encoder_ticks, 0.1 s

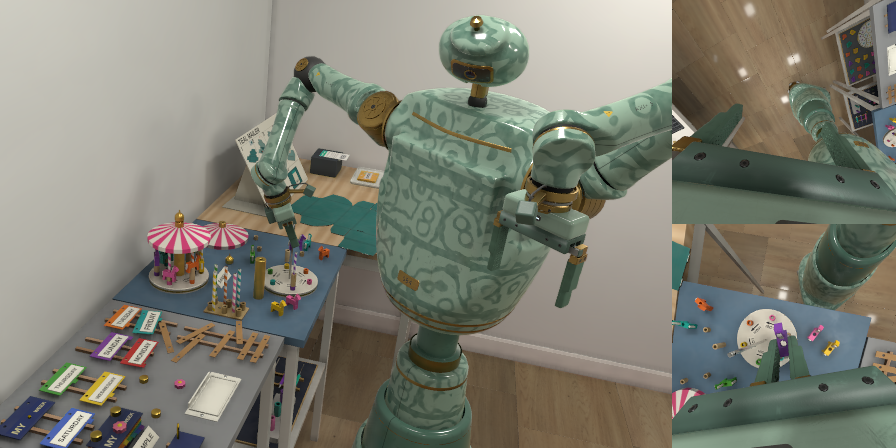R joints 41 102 -90 124 106 -66 64, 115 -435 166, -33 18 -93, 47 88 0, 13. L joints 9 140 0 125 161 -83 47, 300 350 503, 0 0 -100, 0 -100 0, 110. Torso joints 468. Base. Camera 1086 779 948, -61 -67 -42, -76 64 11
2510,3211,1021,3460,3251,1299,2773,13,2149,3641,2050,3473,3879,1106,2585,110,468,0,0,2048

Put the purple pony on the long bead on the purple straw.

2511,3200,1008,3453,3238,1310,2774,8,2152,3643,2051,3470,3884,1102,2585,110,466,0,0,2048
